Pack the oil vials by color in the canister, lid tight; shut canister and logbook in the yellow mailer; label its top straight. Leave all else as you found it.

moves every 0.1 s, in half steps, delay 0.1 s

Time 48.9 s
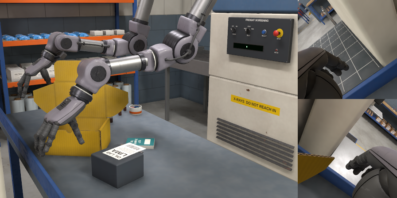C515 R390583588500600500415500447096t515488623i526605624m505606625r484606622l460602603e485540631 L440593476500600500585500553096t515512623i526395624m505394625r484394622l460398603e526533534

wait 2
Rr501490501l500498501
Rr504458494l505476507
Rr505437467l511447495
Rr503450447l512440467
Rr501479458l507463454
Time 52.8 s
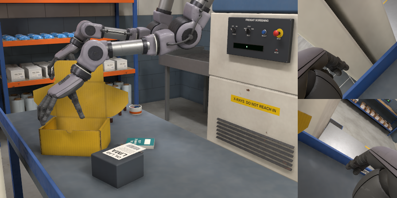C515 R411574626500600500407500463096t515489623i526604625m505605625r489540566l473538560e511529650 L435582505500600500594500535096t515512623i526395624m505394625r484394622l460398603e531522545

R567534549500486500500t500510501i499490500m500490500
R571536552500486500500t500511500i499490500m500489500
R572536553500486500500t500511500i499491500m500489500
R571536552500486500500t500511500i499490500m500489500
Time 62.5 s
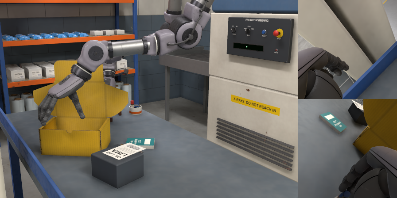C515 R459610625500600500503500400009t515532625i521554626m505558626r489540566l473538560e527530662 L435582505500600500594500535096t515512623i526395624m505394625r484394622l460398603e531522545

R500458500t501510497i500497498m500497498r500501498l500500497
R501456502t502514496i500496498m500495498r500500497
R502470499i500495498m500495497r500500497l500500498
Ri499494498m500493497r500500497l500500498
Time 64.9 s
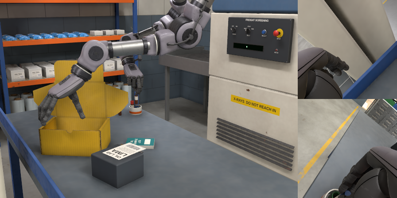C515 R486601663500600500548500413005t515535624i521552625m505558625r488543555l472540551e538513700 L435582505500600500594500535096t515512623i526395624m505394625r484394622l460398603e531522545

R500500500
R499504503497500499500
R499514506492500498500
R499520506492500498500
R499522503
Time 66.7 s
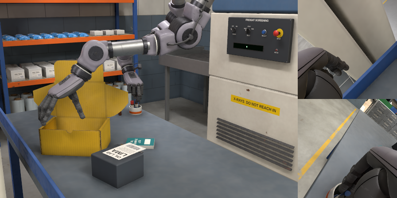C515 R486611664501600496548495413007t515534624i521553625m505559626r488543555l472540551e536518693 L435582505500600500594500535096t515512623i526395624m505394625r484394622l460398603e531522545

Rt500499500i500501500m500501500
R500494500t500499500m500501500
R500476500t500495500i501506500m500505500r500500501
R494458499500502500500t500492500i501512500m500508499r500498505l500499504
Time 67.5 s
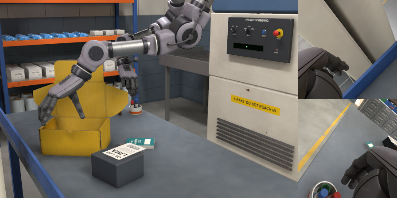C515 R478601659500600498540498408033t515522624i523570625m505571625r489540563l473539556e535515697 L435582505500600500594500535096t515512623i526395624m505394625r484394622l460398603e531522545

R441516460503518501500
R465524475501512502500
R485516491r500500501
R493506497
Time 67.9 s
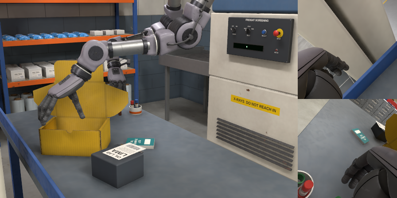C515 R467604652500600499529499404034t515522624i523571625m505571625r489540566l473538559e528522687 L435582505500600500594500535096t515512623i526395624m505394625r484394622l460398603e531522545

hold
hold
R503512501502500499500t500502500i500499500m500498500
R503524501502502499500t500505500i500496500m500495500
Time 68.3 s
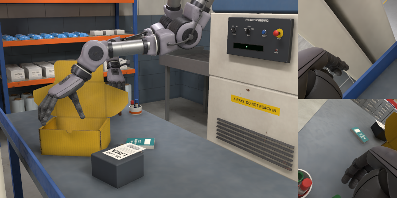C515 R466605652500600500529500404034t515522624i523571625m505571625r489540566l473538559e527522686 L435582505500600500594500535096t515512623i526395624m505394625r484394622l460398603e531522545

R502528499t500505500m500495500
R501528502t500505500i500496500m500495500
R498522501t500504500i500496500m500495500
R500514500t500504500i500496500m500495500
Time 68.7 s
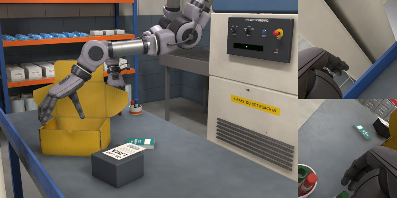C515 R466611652500600500528500404023t515528624i522566625m505565625r489540566l473538559e526524682 L435582505500600500594500535096t515512623i526395624m505394625r484394622l460398603e531522545

Rt500504500i500496500m500495500
Rt500504500i500496500m500495500
Rt500504500i500496500m500495500
Rt500505500i500495500m500494500
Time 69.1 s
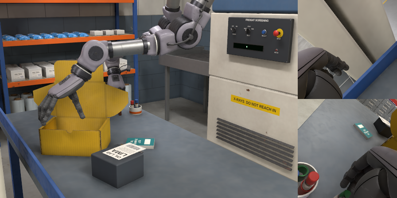C515 R467612652500600500528500404013t515532625i522561625m505559626r489540566l473538559e526524681 L435582505500600500594500535096t515512623i526395624m505394625r484394622l460398603e531522545

R500496500t500499500i500495500m500499499
R500490500t500499500i500495500m500500499
R500480500i500495500
R500468500i500495500
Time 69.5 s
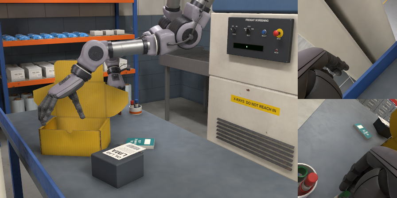C515 R466610652500600500528500404011t515531625i521556625m505559626r489540566l473538559e526524681 L435582505500600500594500535096t515512623i526395624m505394625r484394622l460398603e531522545

R500458500t500506498i500499499m500498499
R500456500t501511497i500498498m500496498r500500498l500500499
R500472500t501509498r500500497l500500497
R500490500t501508498i500497499m500495498r500500497
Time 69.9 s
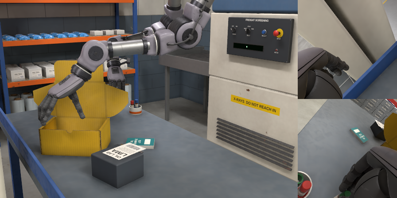C515 R466602652500600501528501404008t515534624i521554625m505558625r489540565l473538558e528522687 L435582505500600500594500535096t515512623i526395624m505394625r484394622l460398603e531522545

Rt500509498i500496499r500500497l500500498
Rt500510497r500500497l500500498
Rr500500497l500500498
Rm500494497r500500497l500500498
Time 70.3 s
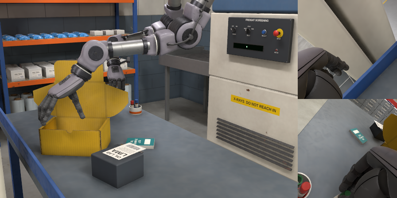C515 R466602652500600500528500404007t515534624i521554625m505558625r489540561l473538555e528521688 L435582505500600500594500535096t515512623i526395624m505394625r484394622l460398603e531522545

Rr500501497l500501498
R498500501
Rr500501498l500501498
hold
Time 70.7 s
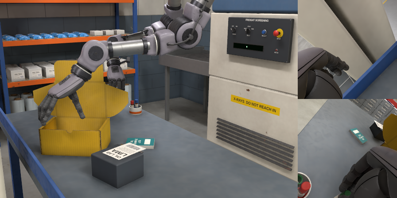C515 R466602652500600500528500404007t515534624i521554625m505558625r488541558l473539553e528521688 L435582505500600500594500535096t515512623i526395624m505394625r484394622l460398603e531522545

hold
R510472501500510500500r500501499l500501499
R525446505500526500500
R552446514500552500500
R574464515500574500500t501511497i500495498m500492497r500501499
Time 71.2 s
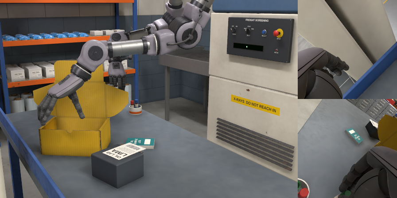C515 R469596652500600501520501402007t515535624i521554625m505558625r488542556l472540551e532517695 L435582505500600500594500535096t515512623i526395624m505394625r484394622l460398603e531522545

R584496513498584501500t501512496i500494498
R577530510498580501500t501513496
R555550508498556501500m500492496
R527548504498528501500
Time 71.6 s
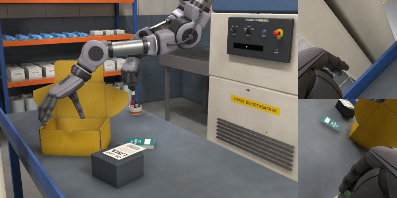C515 R484594655501600501464501407006t515535624i521553625m505558625r488543555l472540551e555505705 L435583505500600500594500535096t515512623i526395624m505394625r484394622l460398603e531522545

R507530503500512500500t501511497i500496499
R503510501t501509497i500498499m500494497
hold
hold
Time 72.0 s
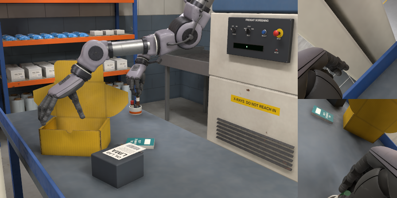C515 R488601656501600500452501412006t515534624i521553625m505558625r488543555l472540551e561507699 L435582505500600500594500535096t515512623i526395624m505394625r484394622l460398603e531522545

R502502499505500511500i500497499
R503504498507500519500
R505508497504500514500
R500512500
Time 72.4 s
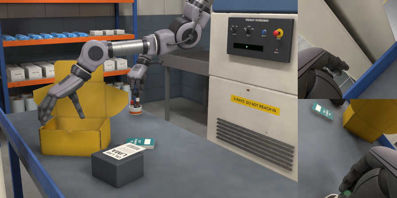C515 R488602656494600503452500412006t516534624i521553625m505558625r488543555l472540551e564507697 L435582505500600500594500535096t515512623i526395624m505394625r484394622l460398603e531522545

R497518499
R500522500
R500526500
R499528503
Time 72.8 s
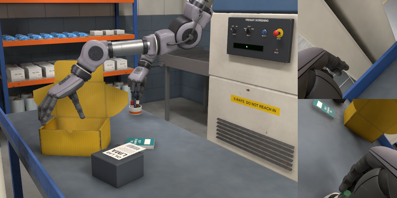C515 R488605656492600503452499412006t516535624i521553625m505558625r488543555l472540551e565509694 L435582505500600500594500535096t515512623i526395624m505394625r484394622l460398603e531522545

R501528502t499509498i500498499m500492497
R502524499t500509497i500498499m500495498
R499512498t501508498i500496499m500498500
Rt500495502i500502501m500504503r500497511l501497508
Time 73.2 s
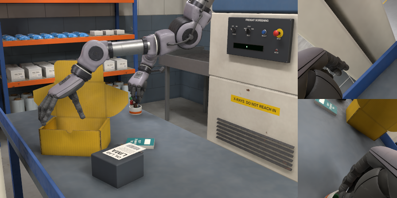C515 R488611656492600504452499412000t515541622i521552624m505552622r488543555l472540551e563512691 L435583505500600500594500535096t515512623i526395624m505394625r484394622l460398603e531522545

Rt499498502i500498501m500501503
Rt500500502m500499502
Rt500503501m500496501
Rt500501499i500498499m500499499
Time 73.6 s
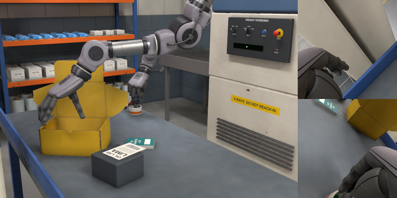C515 R488611656492600504452499412000t515539624i521552626m505553625r489540566l473537559e563513691 L435582505500600500594500535096t515512623i526395624m505394625r484394622l460398603e531522545

Rt501508497i500495498m500496498r500500499l500501500
Rt501511497i500494498m500496498r500500497l500500498
Rt501505499i500497499m500498500
R500490500r500500497l500500497
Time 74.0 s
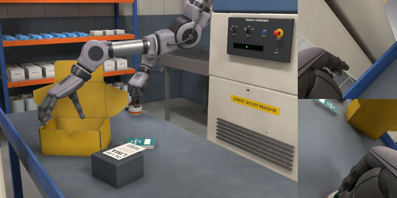C515 R488611656492600504452499412000t515542624i521551626m505550624r489540565l473538558e563512691 L435582505500600500594500535096t515512623i526395624m505394625r484394622l460398603e531522545

R500476500i500497499r500500497
R498464501r500501498
R497454499l500501499
R496458500
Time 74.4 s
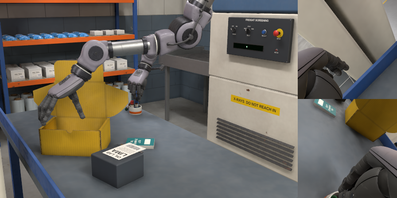C515 R488606656492600504452499412000t515541624i521552626m505550625r489540561l473537556e564510694 L435582505500600500594500535096t515512623i526395624m505394625r484394622l460398603e531522545

R494466502
R495482503
R498492501
hold
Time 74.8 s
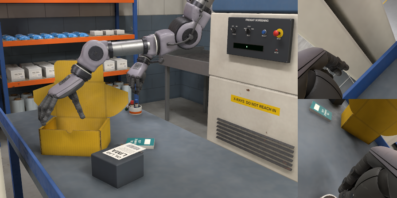C515 R487599656492600504452499412000t515541624i521552626m505550625r489541561l473538555e564506698 L435582505500600500594500535096t515512623i526395624m505394625r484394622l460398603e531522545

hold
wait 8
R501500502
Rt500503499i500499500m500499499
Rt499492502i501512503m500495495
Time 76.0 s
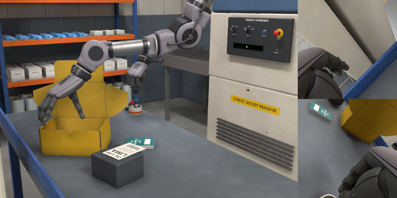C515 R487599656492600504452499412000t515541624i521552626m505550625r489541561l473538555e564506698 L435582505500600500594500535096t515512623i526395624m505394625r484394622l460398603e531522545

Rt500475503i503528503m500488477r500500501l500500501
Rt497456500i504542500m500490460r500499503l500500502
Rt502463499i504539497m500500459r500499504l500499504
Rt502473497i503527496r500499504
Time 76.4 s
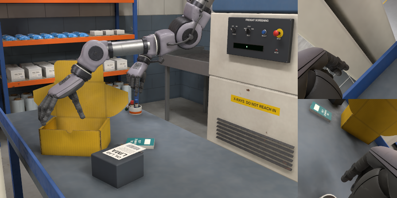C515 R487599656492600504452499412036t513509627i524583629m505537591r489540563l473538556e564506698 L435582505500600500594500535096t515512623i526395624m505394625r484394622l460398603e531522545

Rt502485496i502515496
Rm500501497r500500501l500500501
Rt499495499
hold
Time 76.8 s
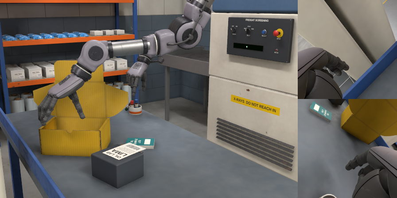C515 R487599656492600504452499412069t516489623i526604625m505543575r489540566l473537559e564506698 L435582505500600500594500535096t515512623i526395624m505394625r484394622l460398603e531522545

hold
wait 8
R489500509490508488500t500508501i499494501
R476500522481518474500t500511501i499490501
R464500533476524466500t500513501i499488501
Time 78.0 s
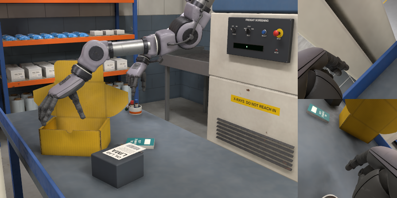C515 R486599657498600499448498414064t515492624i525601625m505543574r489540566l473538559e562505700 L436583505500600500594500535096t515512623i526395624m505394625r484394622l460398603e531522545

R465502534472528461500t500511500i499489500
R463502535470530460500t500511500i499490500
R463502538469530458500t500511500i499490500
R463502538469530458500t500511500i499490500
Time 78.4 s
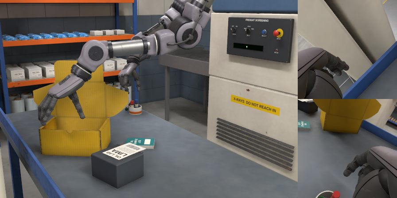C515 R479599664523594476431499428042t515507624i524586626m505543574r489540566l473538559e544502710 L435582505500600500594500535096t515512623i526395624m505394625r484394622l460398603e531522545

R463502535470528460500t500511500i499489500
R471502528474524467500t500510500i499489500
R479502518482518476500i500495500
R489502509491508487500t500500501i500497500
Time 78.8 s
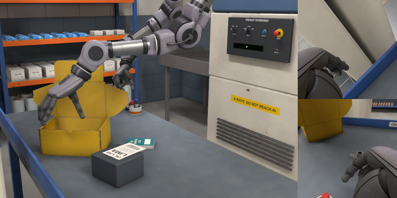C515 R473599670540578452419505442023t515520624i523572626m505543574r489540566l473538559e530504709 L435582505500600500594500535096t515512623i526395624m505394625r484394622l460398603e531522545

R498500504497502495500t500501500
R500500500i500495499
Rt500508498i499491498m500500498r500501498l500500498
R502502499t500501500i500499500m500501500r500501500l500500501
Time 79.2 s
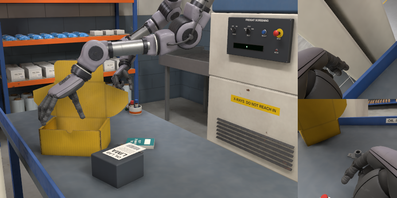C515 R472599671542575448418507444019t515522624i522569625m505543574r489540566l473538559e528505708 L435582505500600500594500535096t515512623i526395624m505394625r484394622l460398603e531522545

R500510500i501504501r500500501l500500501e501510502 L500510500e500510500
R500526500m500500501l500500501e501526502 L500526500e500526500
R500542500e500540500 L500542500e500540500
R502550499e500548496 L500548500e499542498
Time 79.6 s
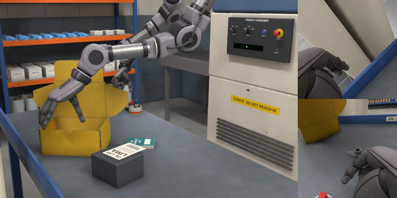C515 R472603671541575449418507444019t515522624i523570626m505544574r489540566l473538560e528508708 L435586505500600500594500535096t515512623i526395624m505394625r484394622l460398603e531525545

R500552500e497550492 L500554500e499542498
R500546500e498544497 L500546500e499540498
R500538500e502538503 L500538500e501542502
R500524500e504526514 L500522500e502540503
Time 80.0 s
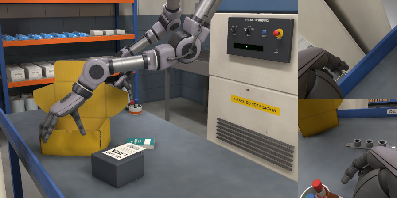C515 R472614671542575449418507444020t515522624i523571626m505543574r489540566l473538560e527519706 L435597505500600500594500535096t515512623i526395624m505394625r484394622l460398603e531534544

Le501520502
hold
hold
hold
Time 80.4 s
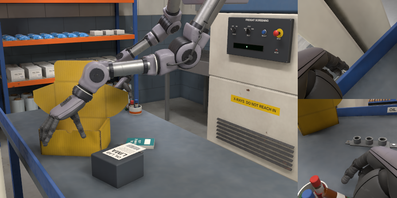C515 R472616671542575449418507444020t515522624i523571626m505543574r489540566l473538560e528522708 L435599505500600500594500535096t515512623i526395624m505394625r484394622l460398603e531539545

hold
R498512501500498500500t500504500i500497500
R496526500499496498500t500506500i500495500
R496532498499496498500i500495500
